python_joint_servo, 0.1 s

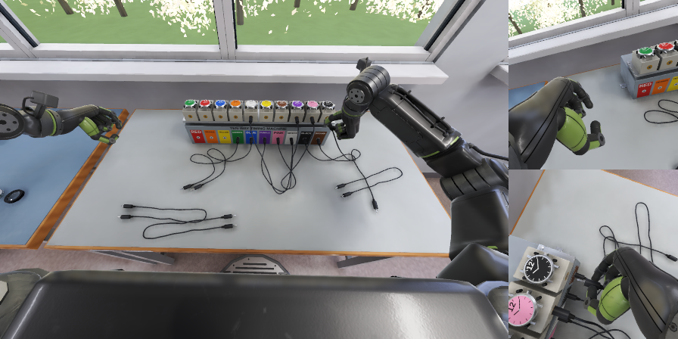R joints 65 45 -57 97 55 -100 145, 560 -253 141, 39 45 -80, -3 -87 -50, 1, tips 18 34 106, 19 57 107, 6 45 62, -10 43 56, -22 42 51. L joints 58 94 -60 106 95 -39 29, 466 419 191, 15 -40 -90, -98 -18 -8, 12, tips 17 -27 106, 17 -66 108, 6 -43 74, -10 -40 66, -22 -39 59. Torso joints 450. Base. Head 1 56. Camera 94 2 557, 56 1 -83, 2 -100 0
right.servo_j([1.138, 0.792, -0.995, 1.701, 0.964, -1.744, 2.523])
right.gripper.move(0.001)
right.move_thumb(0.018, 0.034, 0.106)
right.move_index(0.019, 0.057, 0.107)
right.move_middle(0.006, 0.045, 0.062)
right.move_ring(-0.010, 0.043, 0.056)
right.move_little(-0.022, 0.042, 0.051)
left.servo_j([1.005, 1.640, -1.053, 1.858, 1.666, -0.680, 0.504])
left.gripper.move(0.012)
left.move_thumb(0.017, -0.027, 0.106)
left.move_index(0.017, -0.066, 0.108)
left.move_middle(0.006, -0.043, 0.074)
left.move_ring(-0.010, -0.040, 0.066)
left.move_little(-0.022, -0.039, 0.059)
torso.move(0.450)
base.move(0.000, 0.000, 0.000)
head.move(0.021, 0.970)

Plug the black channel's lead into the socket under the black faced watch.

right.servo_j([1.153, 0.758, -0.999, 1.644, 0.948, -1.746, 2.524])
right.gripper.move(0.000)
right.move_thumb(0.019, 0.041, 0.103)
right.move_index(0.020, 0.050, 0.104)
right.move_middle(0.007, 0.045, 0.063)
right.move_little(-0.021, 0.041, 0.052)
left.servo_j([1.005, 1.641, -1.053, 1.859, 1.666, -0.680, 0.504])
left.gripper.move(0.013)
left.move_thumb(0.016, -0.027, 0.106)
left.move_middle(0.006, -0.043, 0.073)
left.move_little(-0.021, -0.039, 0.059)
